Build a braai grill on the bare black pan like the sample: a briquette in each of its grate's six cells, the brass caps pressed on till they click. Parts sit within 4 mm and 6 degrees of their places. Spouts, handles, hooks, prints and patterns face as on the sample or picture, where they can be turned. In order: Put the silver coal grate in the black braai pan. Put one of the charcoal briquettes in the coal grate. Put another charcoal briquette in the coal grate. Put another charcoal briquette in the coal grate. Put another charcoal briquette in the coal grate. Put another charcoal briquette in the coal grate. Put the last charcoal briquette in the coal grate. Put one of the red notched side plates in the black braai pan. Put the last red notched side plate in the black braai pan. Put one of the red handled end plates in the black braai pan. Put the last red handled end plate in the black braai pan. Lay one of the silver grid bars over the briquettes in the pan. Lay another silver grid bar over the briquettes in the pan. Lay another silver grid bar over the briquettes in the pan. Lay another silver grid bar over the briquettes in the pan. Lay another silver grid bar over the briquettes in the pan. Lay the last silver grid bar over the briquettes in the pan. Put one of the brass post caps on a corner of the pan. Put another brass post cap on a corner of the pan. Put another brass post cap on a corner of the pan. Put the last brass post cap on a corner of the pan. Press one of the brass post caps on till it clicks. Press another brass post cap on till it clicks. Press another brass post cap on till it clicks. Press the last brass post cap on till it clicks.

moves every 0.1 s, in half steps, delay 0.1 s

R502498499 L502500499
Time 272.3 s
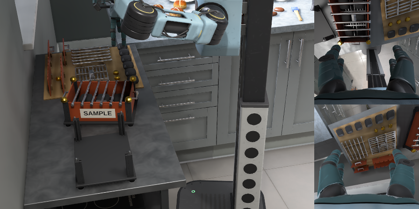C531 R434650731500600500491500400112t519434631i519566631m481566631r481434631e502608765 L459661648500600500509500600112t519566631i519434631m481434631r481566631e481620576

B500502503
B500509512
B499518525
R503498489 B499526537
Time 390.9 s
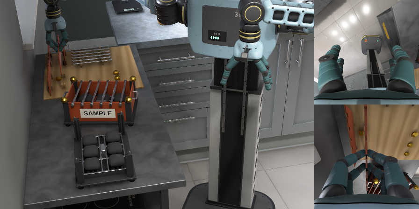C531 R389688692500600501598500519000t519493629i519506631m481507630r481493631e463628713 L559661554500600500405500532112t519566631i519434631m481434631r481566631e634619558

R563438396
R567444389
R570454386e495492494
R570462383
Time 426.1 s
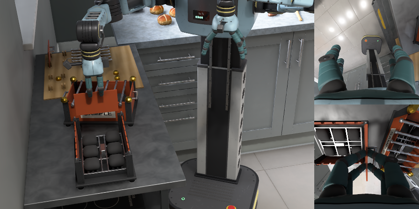C531 R440685586499600503482497598000t519494629i519507630m481507630r481493630e449639660 L548661607500600500406500533112t519566631i519434631m481434631r481566631e624620610

hold
R504500503503500501500
R504504503504500500500
R502508504505500502500
R502512504505500502500
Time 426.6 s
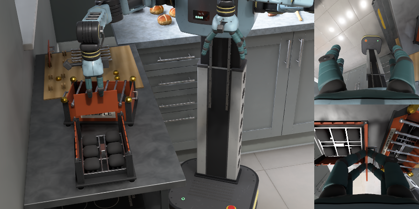C531 R440686586499600504482496598000t519494629i519507630m481507630r481493630e450639659 L548661607500600500406500533112t519566631i519434631m481434631r481566631e624620610

R502512504
R502512504
R503512505
R503512505t500519489i500467476
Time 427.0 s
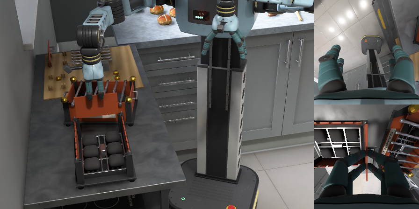C531 R439688586498600506482493598000t519494629i519507630m481507630r481493630e451640658 L548661606500600500406500533112t519566631i519434631m481434631r481566631e624620610

hold
hold
hold
hold
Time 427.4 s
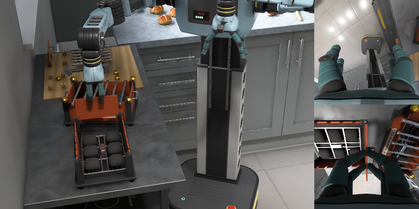C531 R440690586498600506482493598000t519493630i519507630m481507630r481493630e451641658 L549661607500600500406500533112t519566631i519434631m481434631r481566631e624620610

hold
hold
hold
R501496506
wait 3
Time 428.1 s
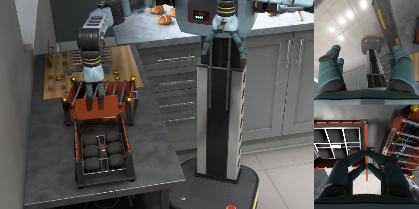C531 R439690586498600506482493598000t519493630i519507630m481507630r481493630e451641659 L548661607500600500406500533112t519566631i519434631m481434631r481566631e624620610

R502512504
R502528504
R502544504
R502550504
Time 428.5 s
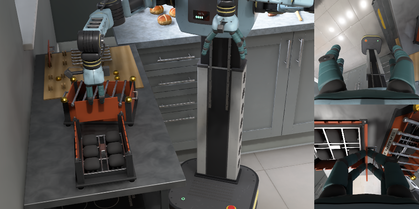C531 R439694586498600507482493598000t519493630i519507630m481507630r481493630e451643659 L548661607500600500406500533112t519566631i519434631m481434631r481566631e624620610

R502556504
R503556505
R503552505
R502544504
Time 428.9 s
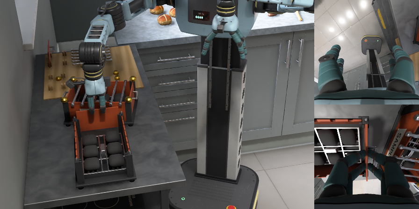C531 R439704586498600507482493598000t519493630i519507630m481507630r481493630e451647659 L548661606500600500406500533112t519566631i519434631m481434631r481566631e624620610

R502534504
R502524504
hold
hold
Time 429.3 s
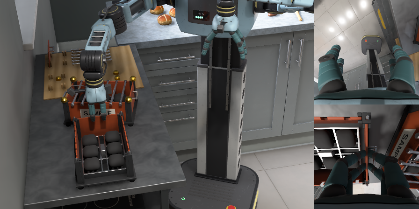C531 R439710586498600507482493598000t519493630i519507630m481507630r481493630e452649659 L548661606500600500406500533112t519566631i519434631m481434631r481566631e624620610

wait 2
R502498504t500514493i500474483m500473483r500526484
Rt500505498i500490496m500490496r500510496
Rt500499500i500501500m500501500r500499500
Rt500497500i500503500m500503500r500497500
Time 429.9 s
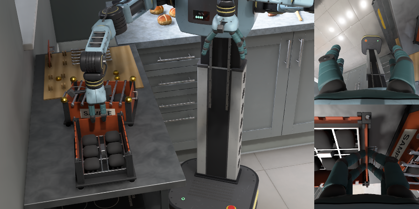C531 R439710586498600506482493598000t519492630i519508631m481508631r481493631e452649659 L548661607500600500406500533112t519566631i519434631m481434631r481566631e624620610

Rt500496500i500505500m500505500r500495500
Rt500494500i500506499m500506499r500493499
Ri500505500m500505500r500494500
Rt500497501r500497500
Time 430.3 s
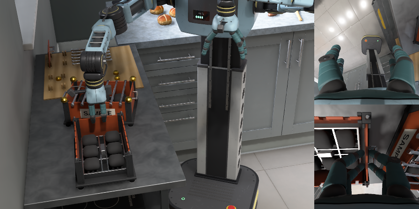C531 R439710586498600506482493598011t519486630i519514630m481514631r481486631e452649658 L549661607500600500406500533112t519566631i519434631m481434631r481566631e624620610

R503496505
R501480506
R499462512500502500500
R489452531499508498500
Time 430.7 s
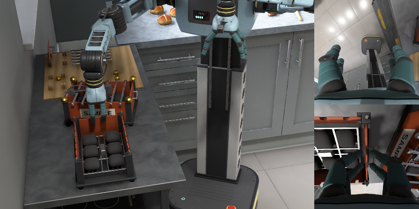C531 R439708586498600506483493598013t519485631i519515631m481515631r481485631e452649659 L549661607500600500406500533112t519566631i519434631m481434631r481566631e624620610

R478450554499514498500
R464452584497522499500
R454452607497528499500
R447454621499534498500
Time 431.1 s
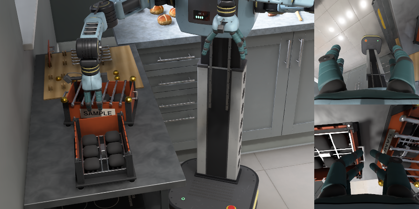C531 R435700595499600505491495599013t519485631i519515631m481515631r481485631e443647667 L549661606500600500406500533112t519566631i519434631m481434631r481566631e624620610

R446456627499534498500
R444460628500534500500
R444466628500534500500
R442474628500536500500
